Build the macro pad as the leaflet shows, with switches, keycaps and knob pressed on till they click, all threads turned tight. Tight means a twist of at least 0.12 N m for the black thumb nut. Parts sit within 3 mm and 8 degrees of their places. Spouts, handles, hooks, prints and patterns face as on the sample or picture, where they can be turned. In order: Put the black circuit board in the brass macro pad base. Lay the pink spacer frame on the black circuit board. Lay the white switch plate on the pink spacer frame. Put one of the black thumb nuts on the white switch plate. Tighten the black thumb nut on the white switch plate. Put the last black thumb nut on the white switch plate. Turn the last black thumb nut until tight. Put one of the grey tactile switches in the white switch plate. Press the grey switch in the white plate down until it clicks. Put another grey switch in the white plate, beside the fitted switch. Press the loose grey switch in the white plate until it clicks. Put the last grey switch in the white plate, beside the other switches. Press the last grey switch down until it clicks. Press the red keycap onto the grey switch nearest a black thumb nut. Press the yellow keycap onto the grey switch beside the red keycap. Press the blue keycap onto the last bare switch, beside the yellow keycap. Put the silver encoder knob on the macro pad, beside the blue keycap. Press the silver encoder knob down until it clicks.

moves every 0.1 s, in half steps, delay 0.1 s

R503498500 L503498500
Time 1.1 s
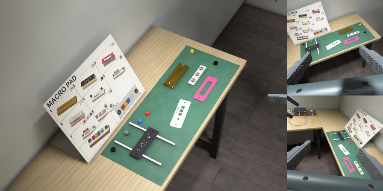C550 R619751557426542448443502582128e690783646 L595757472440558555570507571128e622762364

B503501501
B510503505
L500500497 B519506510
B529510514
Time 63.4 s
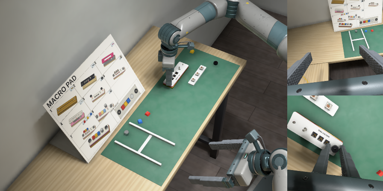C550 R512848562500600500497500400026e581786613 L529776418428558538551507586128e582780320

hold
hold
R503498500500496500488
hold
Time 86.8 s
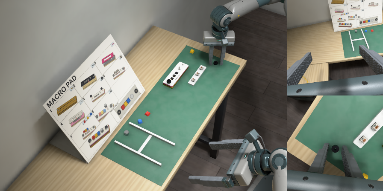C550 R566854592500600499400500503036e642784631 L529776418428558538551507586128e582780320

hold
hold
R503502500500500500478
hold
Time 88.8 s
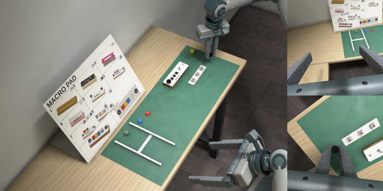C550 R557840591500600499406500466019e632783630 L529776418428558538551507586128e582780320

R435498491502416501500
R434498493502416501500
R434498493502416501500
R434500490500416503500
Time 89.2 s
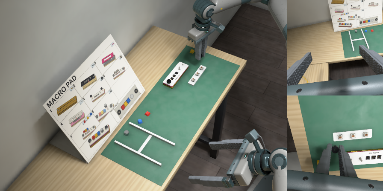C550 R546840590500600499432500427019e621784629 L529776418428558538551507586128e582780320

R434500490500416503500e436496484 Le502502501
R434500490502416501500
R435504491502418501500
R442512492502424501500
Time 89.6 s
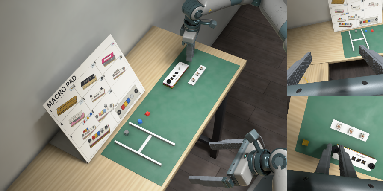C550 R535841589500600499472499404019e611784627 L529776418428558538551507586128e582780320

R458522494502444501500
R475528495500466500500
R490522497
R497512497499494502500
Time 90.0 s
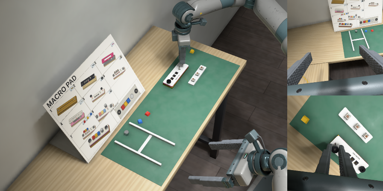C550 R527844588500600500507500400019e604784625 L529776418428558538551507586128e582780320

hold
hold
hold
R507500498
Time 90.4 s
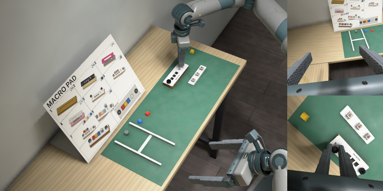C550 R526846588500600499510499400019e604785625 L529776418428558538551507586128e582780320

R511502499502502501500
R516504500
R516506500501502498500
R513508500501502498500
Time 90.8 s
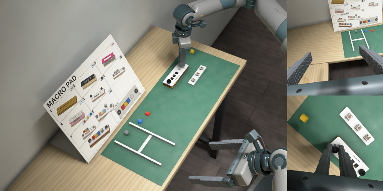C550 R528847588499600500509500400019e605785625 L529776418428558538551507586128e582780320

R506508499
R503510500
R501510498
hold
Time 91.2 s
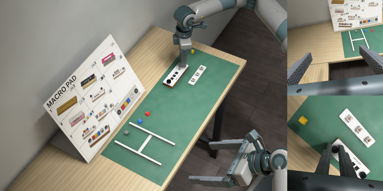C550 R529848588500600500508500400019e605785625 L529776418428558538551507586128e582780320

hold
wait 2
R501500498500524500500
R501500498500550500500
R501500498500588500500
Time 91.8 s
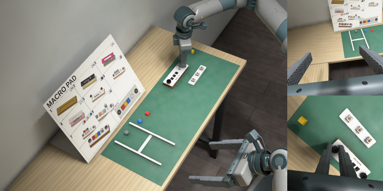C550 R529849588500600500506500400019e605785625 L529776418428558538551507586128e582780320

R503500500500618500500
R503500500500638500500e498496499 Le502502501
R501498498500646500500
R501498498500650500500
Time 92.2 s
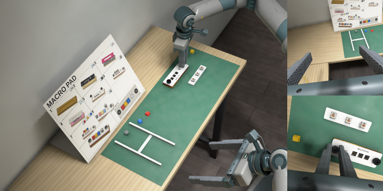C550 R529849588500600500452500413019e605785625 L529776418428558538551507586128e582780320

R501498498500650500500
R501498498500650500500
R501498498500650500500
R501498498500650500500
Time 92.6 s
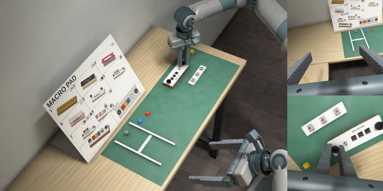C550 R529849588500600500403500477019e605785625 L529776418428558538551507586128e582780320

R501498498500650500500e499498502
R501498498500650500500
R501498498500650500500
R501498498500650500500
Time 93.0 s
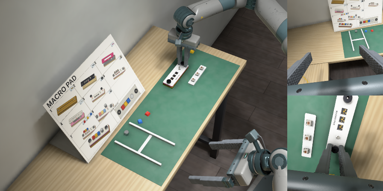C550 R529849588500600500418500557019e605785625 L529776418428558538551507586128e582780319

R501498498500650500500
R501498498500650500500
R501498498500650500500e498496499 Le502502501
R501498498500652500500
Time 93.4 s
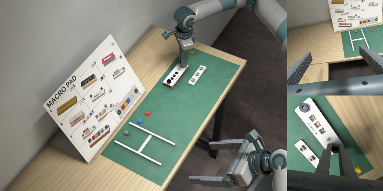C550 R529849588500600500487500599019e605786625 L529776418428558538551507586128e582780319

R501498498500652500500
R501498498500650500500
R501498498500650500500
R501498498500650500500
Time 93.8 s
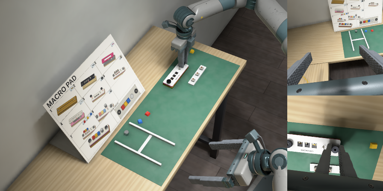C550 R529849588500600500566500576019e605785625 L529776418428558538551507586128e582780319

R501498498500650500500
R501498498500650500500e499496502
R501498498500646500500
R501498498500628500500
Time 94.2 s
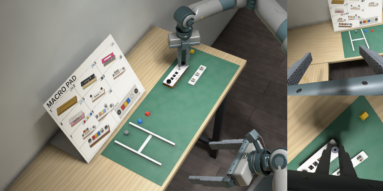C550 R529849588500600500600500502019e605785625 L529776418428558538551507586128e582780319

R501498498500600500500
R501498498500564500500
hold
hold
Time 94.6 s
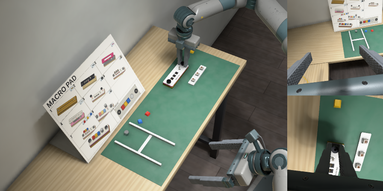C550 R529849588500600500583500444019e605785625 L529776418428558538551507586128e582780319

hold
hold
hold
R501498498500500500510
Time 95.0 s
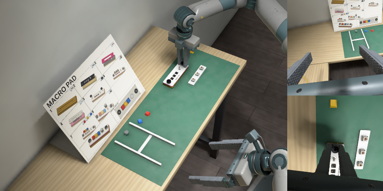C550 R529849588500600500580500440019e605785625 L529776418428558538551507586128e582780319

R501498498500500500507
hold
hold
R503496500500492500500
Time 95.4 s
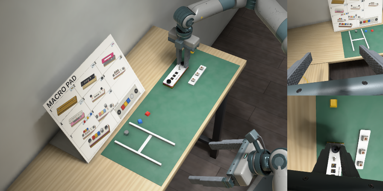C550 R528849588500600500580500440026e605785625 L529776418428558538551507586128e582780319

R503492500502476501500
R503490500502446501500
R503492500502408501500
R503494497500378500500
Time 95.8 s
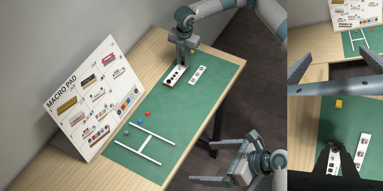C550 R529848588500600500589500455026e605785625 L529776418428558538551507586128e582780319

R503498497500360500500
R501498498500354500500e496496499 Le502502501
R501498498500350500500
R503496500500350500500
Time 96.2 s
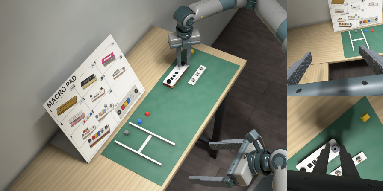C550 R529849588500600500596500529026e605785625 L529776418428558538551507586128e582780319

R503496500502350501500
R503498500502350501500
R501498498502350501500
R501498498500350500500
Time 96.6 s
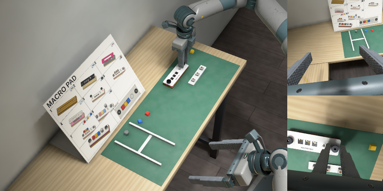C550 R529848588500600500543500590026e605785625 L529776418428558538551507586128e582780319

R501498498500350500500
R503498500500350500500e497496500
R501496498500350500500 Le496508502
R501496498500350500500
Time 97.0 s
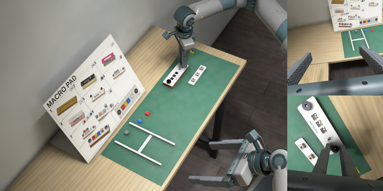C550 R529848588500600500462500592026e605785625 L529776418428558538551507586128e582780319

R501498498500350500500
R501498498500350500500e497498500
R503498500500350500500
R503496500500350500500
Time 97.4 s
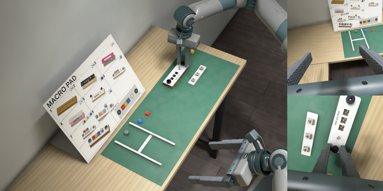C550 R529848588500600500406500533026e605785625 L529776418428558538551507586128e582780320

R503498500500350500500
R501498498500350500500
R501498498500350500500
R501498498502350501500e496496499 Le502502501
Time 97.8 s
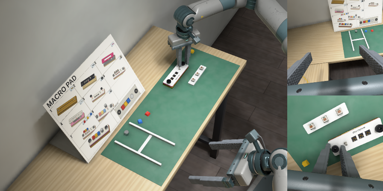C550 R529848588500600500412500452026e605785625 L529776418428558538551507586128e582780319

R501496498502350501500
R501496498502358501500
R503498500500374500500
R503498500500404500500
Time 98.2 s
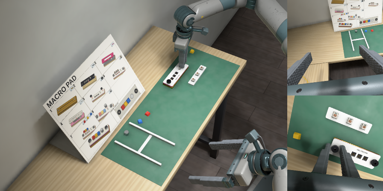C550 R529848588500600500475500403026e605785625 L529776418428558538551507586128e582780319

R503498500500442500500
hold
hold
R501498498500498500488
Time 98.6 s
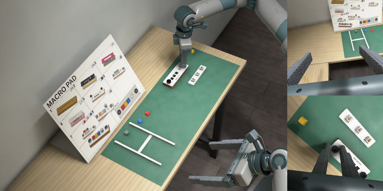C550 R529848588500600500508500400026e606785625 L529776418428558538551507586128e582780319

hold
hold
hold
R501498498500512500500
R501498498500536500494
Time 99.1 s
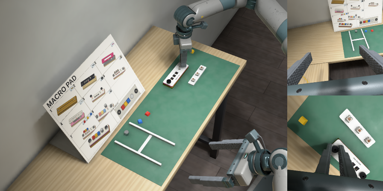C550 R529848588500600500508500400019e605785625 L529776418428558538551507586128e582780319

R501498498500568500500
R501498498500604500500
R501498498500628500500
R501498498500642500500e497498500
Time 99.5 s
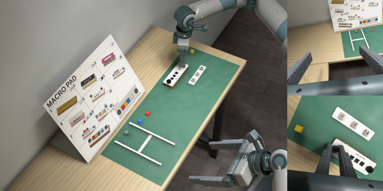C550 R529848588500600500477500403019e605785625 L529776418428558538551507586128e582780319

R501498498500648500500
R501498498500650500500
R501498498500650500500
R501498498500650500500
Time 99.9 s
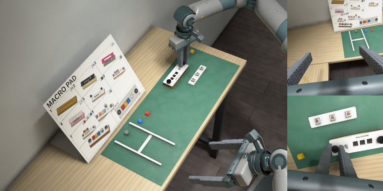C550 R529848588500600500414500449019e605785625 L529776418428558538551507586128e582780319

R501498498500650500500e498496499 Le502502501
R503498500500650500500
R503498500500650500500
R503498500500650500500
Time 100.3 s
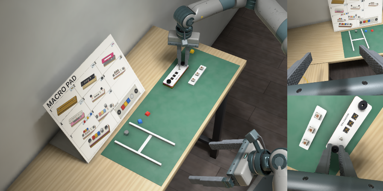C550 R529848588500600500404500529019e605785625 L529776418428558538551507586128e582780319

R503498500500650500500
R503496500500650500500
R503496500500650500500
R503496500500650500500e497498500
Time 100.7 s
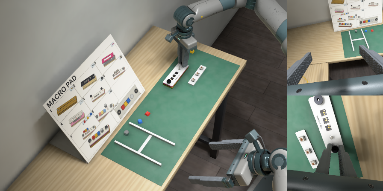C550 R529848588500600500458500591019e605785625 L529776418428558538551507586128e582780319

R504496498500650500500 Le495508503
R503496497500650500500
R503496497500650500500
R503496497500650500500
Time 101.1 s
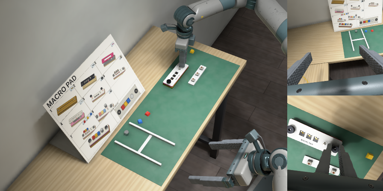C550 R529848588500600500539500592019e606785625 L529776418428558538551507586128e582780320

R503496497500650500500e496496499
R503496497500650500500
R503496497500650500500
R501496498500650500500
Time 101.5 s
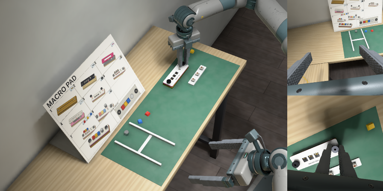C550 R529848588500600500594500533019e606785625 L529776418428558538551507586128e582780320

R501496498500638500500
R501496498500616500500
R501496498500582500500
R501496498500548500500
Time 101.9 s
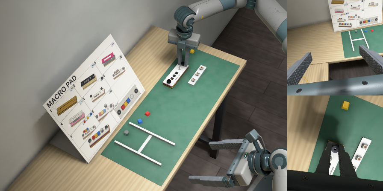C550 R529848588500600500590500457019e605785625 L529776418428558538551507586128e582780320

hold
hold
hold
hold
